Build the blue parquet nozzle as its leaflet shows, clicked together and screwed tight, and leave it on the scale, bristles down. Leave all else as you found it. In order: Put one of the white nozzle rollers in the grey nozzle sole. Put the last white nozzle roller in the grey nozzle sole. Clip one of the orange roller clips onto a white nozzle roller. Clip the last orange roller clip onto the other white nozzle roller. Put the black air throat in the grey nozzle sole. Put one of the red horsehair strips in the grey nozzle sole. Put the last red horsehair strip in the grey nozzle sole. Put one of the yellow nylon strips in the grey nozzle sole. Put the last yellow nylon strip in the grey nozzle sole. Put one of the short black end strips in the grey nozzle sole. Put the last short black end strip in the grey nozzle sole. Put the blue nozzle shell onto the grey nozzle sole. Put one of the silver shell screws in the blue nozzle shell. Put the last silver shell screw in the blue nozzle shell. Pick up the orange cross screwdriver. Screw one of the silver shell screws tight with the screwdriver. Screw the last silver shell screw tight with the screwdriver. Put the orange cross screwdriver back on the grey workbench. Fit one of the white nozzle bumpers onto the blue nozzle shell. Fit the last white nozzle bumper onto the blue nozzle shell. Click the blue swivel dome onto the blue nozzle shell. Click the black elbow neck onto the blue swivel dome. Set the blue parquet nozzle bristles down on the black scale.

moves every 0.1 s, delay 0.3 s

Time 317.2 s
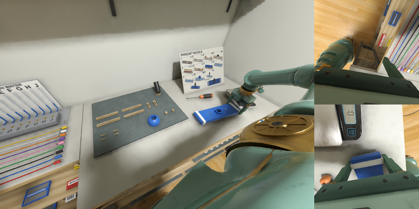C544 R624624372499600501531501405087e615532309 L382593238500600500451500587100e381538166 E463544

hold
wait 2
R500488499
R498476499
R486466497
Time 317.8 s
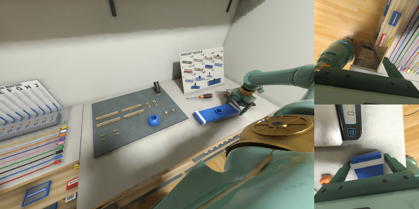C544 R624624372499600501531501405100e615532309 L382593238500600500451500587100e381538166 E463544

R471465494500499500500e506482485
R457473492500498500500
R447484490
R442491489499498501500
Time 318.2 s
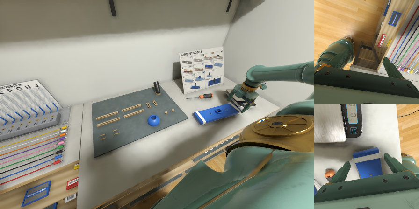C544 R620613371499600501532501405100e617526304 L382593238500600500451500587100e381538166 E463544

R441495489499498501500
R441498489500498500500
R440500488500498500500
R439500488500498501500
